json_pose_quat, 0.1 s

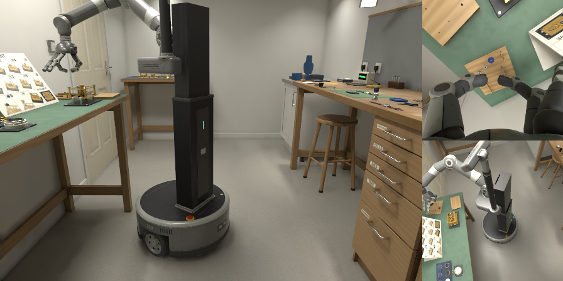R 634 271 1039, 0 4 -100, 7 100 4, 19, tips 0 -22 158, 30 124 157, 0 20 160, -30 125 157. Base. Camera -1026 1202 1130, 53 -79 -30, -83 -56 0
{"arm": {"position": [0.634, 0.271, 1.039], "rotation": [0.002, -0.037, -0.999, -0.018], "gripper": 0.019, "thumb": [0.000, -0.022, 0.158], "index": [0.030, 0.124, 0.157], "middle": [0.000, 0.020, 0.160], "ring": [-0.030, 0.125, 0.157]}, "base": [0.000, 0.000, 0.000]}

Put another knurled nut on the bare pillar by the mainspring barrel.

{"arm": {"position": [0.661, 0.255, 0.997], "rotation": [-0.002, -0.049, -0.999, -0.017], "middle": [0.000, 0.019, 0.160], "ring": [-0.030, 0.125, 0.156]}}
